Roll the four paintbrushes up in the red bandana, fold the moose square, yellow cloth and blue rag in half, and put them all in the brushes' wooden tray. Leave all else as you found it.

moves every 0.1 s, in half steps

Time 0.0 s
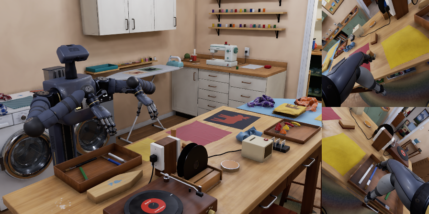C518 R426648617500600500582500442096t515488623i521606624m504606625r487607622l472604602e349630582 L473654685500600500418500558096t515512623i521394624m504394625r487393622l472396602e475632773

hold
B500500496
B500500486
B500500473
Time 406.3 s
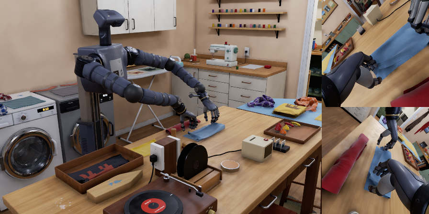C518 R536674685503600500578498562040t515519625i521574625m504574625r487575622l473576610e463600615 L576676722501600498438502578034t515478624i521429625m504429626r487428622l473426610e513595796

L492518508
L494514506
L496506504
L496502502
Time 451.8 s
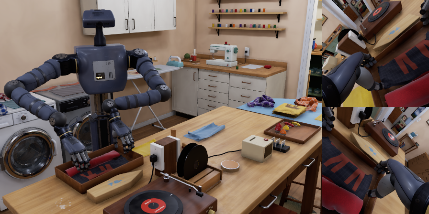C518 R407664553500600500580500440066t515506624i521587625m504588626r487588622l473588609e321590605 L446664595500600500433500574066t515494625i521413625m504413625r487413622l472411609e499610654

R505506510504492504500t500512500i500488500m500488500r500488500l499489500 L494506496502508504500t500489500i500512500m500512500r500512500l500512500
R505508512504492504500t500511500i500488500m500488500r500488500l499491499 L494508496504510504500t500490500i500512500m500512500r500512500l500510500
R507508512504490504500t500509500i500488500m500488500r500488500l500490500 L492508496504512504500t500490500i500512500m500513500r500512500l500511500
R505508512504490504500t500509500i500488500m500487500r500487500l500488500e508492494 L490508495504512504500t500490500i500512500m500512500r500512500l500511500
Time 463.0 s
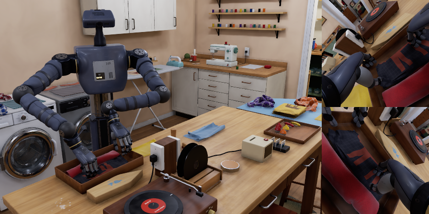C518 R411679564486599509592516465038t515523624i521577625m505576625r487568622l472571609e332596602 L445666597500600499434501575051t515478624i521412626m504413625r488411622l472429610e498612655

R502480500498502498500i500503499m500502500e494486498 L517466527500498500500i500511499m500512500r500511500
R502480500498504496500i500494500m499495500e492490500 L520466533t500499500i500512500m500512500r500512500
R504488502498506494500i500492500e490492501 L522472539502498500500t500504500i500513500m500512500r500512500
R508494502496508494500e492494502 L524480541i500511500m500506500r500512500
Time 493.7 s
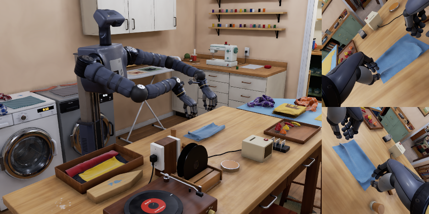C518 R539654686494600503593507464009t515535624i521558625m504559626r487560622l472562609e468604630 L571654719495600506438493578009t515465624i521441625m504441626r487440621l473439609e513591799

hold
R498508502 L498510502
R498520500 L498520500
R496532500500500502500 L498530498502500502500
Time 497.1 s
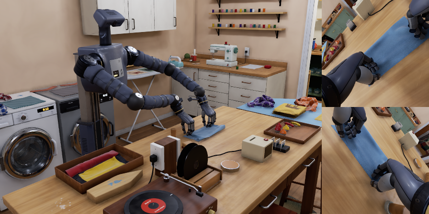C518 R535681685491599504593510464009t514535624i521559626m504559626r487560622l472562609e463616633 L570682717493599508438490578009t515465624i521441625m504441625r487440621l473439609e513603791

R487502487 Lm500499499
R487502487
R487502487i499499500
R487502489
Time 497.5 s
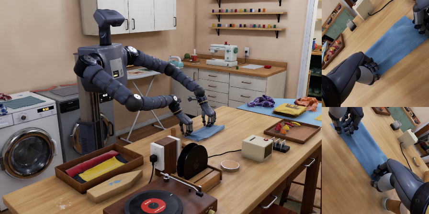C518 R533681683491599504593510464009t514535624i521559626m504559626r487560622l472562609e461616630 L570682717493599508438489578010t515466624i521441625m504441624r487440621l473439609e513603791

R488502491 Lm500500501
R490502491
Ri500500499
hold
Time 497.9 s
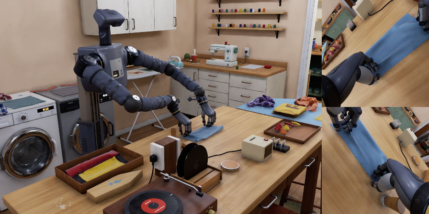C518 R531681681491599504593510464009t514535624i521558625m504559626r487560622l472562609e460617627 L570682717493599508438489578010t515466624i521441625m504441625r487440621l473439609e513603791

Ri500501500
hold
R500498500t501495500i500506500m500505499r500505500l500504500 Lt500504500i500495500m500496500r500496500l500496500
R500490500t501486501i500516500m500513500r501509500l501510500e506490494 L500490500t500513500i500487500m500488500r500491500l500490500
R500478500500502498500t500485500i500521499m500513500r500514500l501512500 L500478500t500514500i500485500m500487500r500486500l500489501e504484508
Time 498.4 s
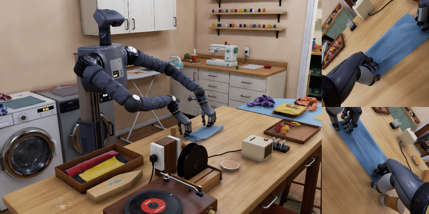C518 R531681681490599504593510464020t515530624i521565625m504565625r487564622l472566609e461616627 L570681717493599508438489578019t515470624i521436625m504436625r487436621l472434609e513603791

R500464498498506498500i500512500m500510500r500510500l500511500 L500462500498498498500m500490500l500489500
R502454496498510496500i500502500r500506500l500506500 L502454496496496496500
R513456487498516494500i500497501 L511456491496494496500r500498500
R525464473496520494500 L523462483494492496500
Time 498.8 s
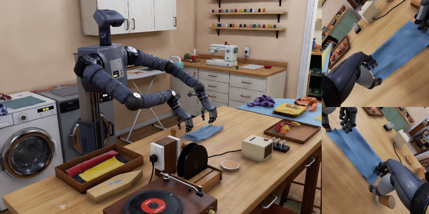C518 R532672680494600503590507456041t515519624i521575625m504575625r488575622l473577609e462613626 L571672716496600506435493576039t514480624i521425625m504426625r487426621l472423609e513599793

R536474466496522496500 L533474476494492498500
R540482462498522496500 L537484474496492498500
R540488462498522496500 L535488476496492496500
R534492464496520496500e513484513 L531490478496492496500
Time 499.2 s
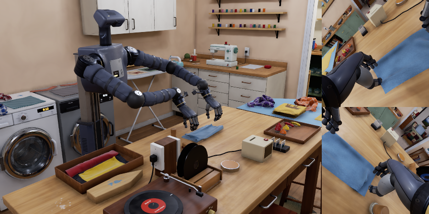C518 R541668672498600502581503441041t515519624i521574626m504575625r488575622l473577609e464611628 L579668710498600502431497572040t514480624i521425625m504426625r487426621l472423609e516599788

R530494470496518496500 L527494481498494496500
R525496475498514498500 L525498483498496498500
R519498481498510498500 L519500485498496498500
R515498485498508498500 L513498491
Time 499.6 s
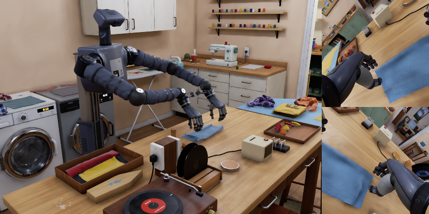C518 R547667666500600500574501433041t515519624i521574626m504575625r488575622l473577609e466608630 L584667707499600500428499569040t514480624i521425625m504426625r487425621l472423609e517600783

R508500492 L506498496
hold
R498500500
hold
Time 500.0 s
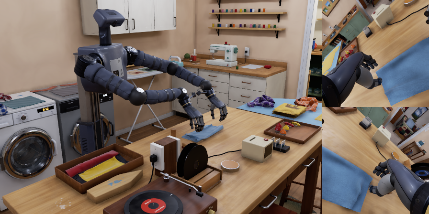C518 R548667665500600500573500431041t515519624i521574626m504575625r488575622l473577609e467608631 L585667706500600500428500569040t514480624i521425625m504426625r487425621l472423609e518600782

Rt500504500i500495500m500496500r500495500l500497500 L500500498t501495500i500504500m500505500r500504500l500504500
R504504496t500511500i500494500m500489500r500490500l500490500 L504504496i500511500r500510500l500510500
R508508492502502502500i500494500r500495500 L508508492t500495500m500505500r500505500l500505500
R513512491t500503500i500494500m500495500r500495500l500496500 L513512489502502502500t500496500i500505500m500505500r500505500l500505500
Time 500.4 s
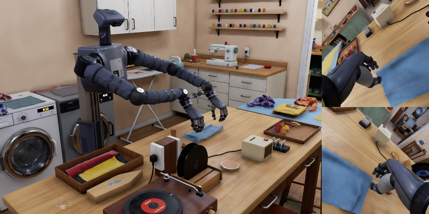C518 R549668664499600501572501431023t515529624i521568626m504565625r488567622l473568609e467608632 L586668705499600500428499569027t515475624i521435625m504431625r487433622l472430609e518600781

R517516487504502502500t500499500i500497500l500498500 L515516487504502504500t500496500i500502500m500505500r500503500l500503500
R517520485504502504500t501505499i500496499m500498500 L517520487504500504500t500496500
R515524487t500502500i500498500m500499500 L515524487504502502500t500497499i500503499
R510526495502500502500t501504499i500496499m500498499 L511526491502502502500t501491498i500505499m500503499
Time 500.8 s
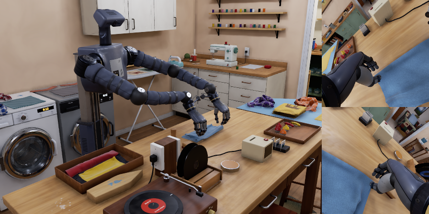C518 R552673661497600503572504430018t515531624i521564625m504563625r488565622l472567609e468609635 L590673702497600503429495570019t515470624i521438625m504436625r487436622l472433609e519602772

R504528496504500502500t501510497i500493498m500497499 L504528496502500502500t500498500i500501500m500501500
R500528500t500499501i500501500m500501500 L500530500t500495499i500501500m500502499
R498528502 L498530502502500500500t499504501i500497501m500499500
R498526502500500500500m500502501 L498526502
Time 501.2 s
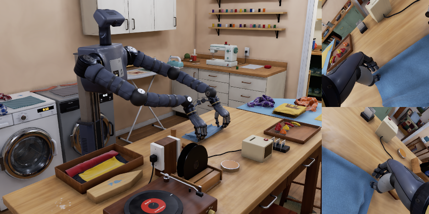C518 R552679661496600504571506430018t515531624i521563625m504564625r488565622l472567609e467611638 L590679702495600504429494570016t515468624i521438625m504437625r487436622l472433609e519605768

R498520500 L498520502
R498514502 L498514502
R498512504 L498510502
L498506502
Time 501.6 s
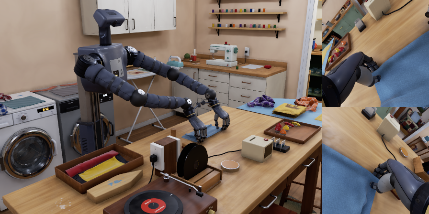C518 R552682662496600504571506430019t515530625i521564625m504564625r488565622l472567609e467612640 L590682703496600504429494570019t515470624i521437626m504436625r487436622l472433609e518607767

L498502500502500502500
hold
L500502500500500500500
hold
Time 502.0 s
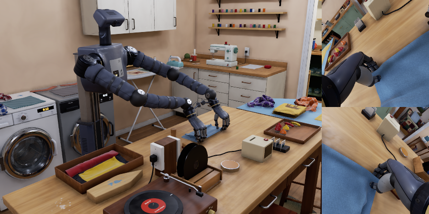C518 R552682662496600504571506430019t515530625i521564625m504564625r488565622l472567609e467612640 L590682703495600505429493570019t515470624i521437625m504436625r487436622l472433609e518607767

Li501499500
Rt500505500i500497500m500496500r500495500l500495500 Lt500496500i500504500m500504500r500504500l500505500
R498502498502500502500t500506500i500496500m500495500 Lt500495500i500505500r500505500
Rt500506500i500495500m500495500r500494500l500494500 Li500506500m500505500r500505500l500506500
R500502500t500506500i500495500m500495500r500494500l500494500 Lt500496500i500506500m500505500r500505500l501506500
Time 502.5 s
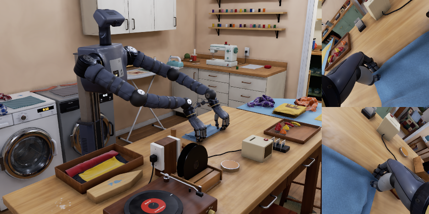C518 R552682661495600505571507430010t515535625i521561625m504559625r488560622l472561609e467612639 L590682703495600505429493570011t515466624i521441626m504440625r487440622l472439609e518607767

Rt500505500i500495500m500495500r500494500l500494500 Lt500496500i500506500m500505500r500505500l501506500
Rt500506500i500495500m500494500r500494500l500494500 Lt500496500i500507499m500505500r500505500l500506500
Rt500507500i500495500m500494500r500494500l500494500 Lt500496500i500507499m500505500r500505500l500505500
Rt500509499i500494499m500494499r500494500l501494500 Lt500495500i500506499m500505500r500505500l500506500
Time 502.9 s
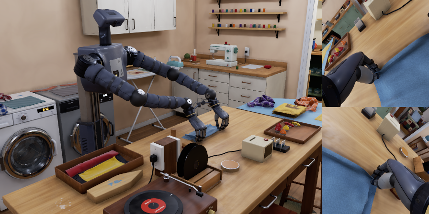C518 R552682662495600505571507430003t515538626i521557626m504555626r487553622l472554610e467612639 L590682703495600505429493570002t515463624i521447626m504446625r487446622l472445609e518607767

Rt500507499i500492499m500493499r500495499 Lt500494500i500506499m500506500r500505500l500505500
Rt500503499m500493499 L500502500t500493499m500506499r500505500
Rt501517495i499490497m501493497 Lt501491497i499506498m501503498
Rt503530489i498485494m501491495 Lt502479492i498512495m501505497
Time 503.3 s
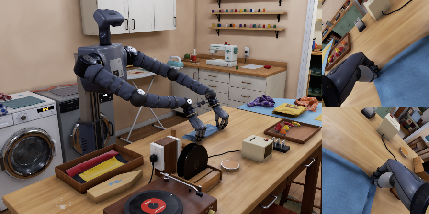C518 R552682662495600505571507430000t515538626i521553627m504550627r487547621l473549610e467612639 L590682703495600505429493570000t515462626i522449626m504450626r487453622l472451609e518607767

Rt504539484i498481492m501489494 Lt503469487i498517493m501508496
Lt504467485i498519492m501509496
hold
hold
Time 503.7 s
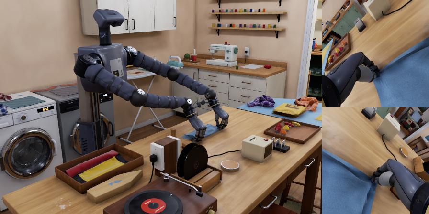C518 R552682662495600505571507430000t514542626i521554627m502550627r487547621l473549610e467612640 L589682703495600505429493570000t514461625i520449626m505451626r487453622l472451609e518607767

hold
hold
R498496498 L500498500
R498490498 L500490502
R500480500 L500480502
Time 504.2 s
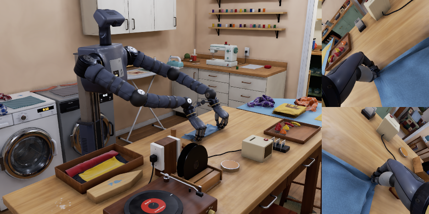C518 R552681662495600505571507430000t514542626i521554627m502550627r487547621l473549610e467612639 L589681703495600505429493570000t514461625i521449626m505451626r487453622l472451609e518606768

R500472502e505486486 L500472500t504468485e507482514
R498470502498500498500e505486484 L498470502
R496470504 L496470504498500498500
R494476506498500498500 L494474506496500498500
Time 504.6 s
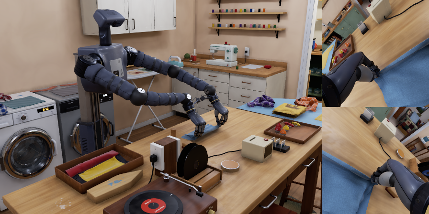C518 R551674662496600504571506430000t514542626i521554627m502550627r487547621l473549610e467610636 L589674703496600504429494570000t514461625i521449626m505451626r487453622l472451609e519603772

R494480506496500498500 L494478506496500498500
R494484504 L496484506498500498500
R496488504498500498500 L498488502
R498494502
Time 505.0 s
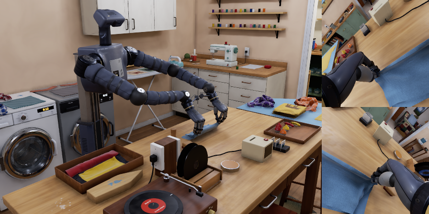C518 R550671663498600502571503430000t514542626i521554627m502550627r487547621l473549610e467609634 L588671704497600503429496570000t514461625i521449626m505451626r487453622l472451609e519601776

R500498500 L498498500
hold
hold
L500500500
hold
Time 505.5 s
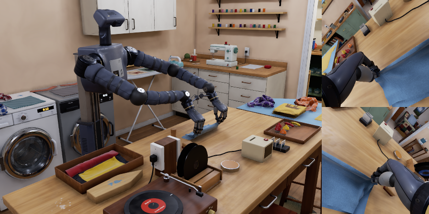C518 R550671663498600502571503430000t514542626i521554627m502550627r487547621l473549610e467609634 L588671704497600503429496570000t514461625i521449626m505451626r487453622l472451609e519601776

R498498502 L498496502
R494492506 L494490506
R487482509 L489484509498500498500
R483476515 L485476515
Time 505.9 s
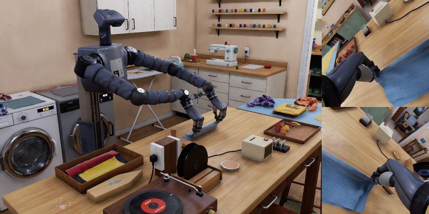C518 R549668665498600502572503430000t514542626i521554627m502550627r487547621l473549610e467609633 L586669706498600502429497570000t514461625i521449626m505451626r487453622l472451609e519600779

R481470517498500498500 L481468519
R479462519e505482486 L479462521
R477456519e507474484 L479456521498500498500
R479452519498500498500e509472486 L481452517
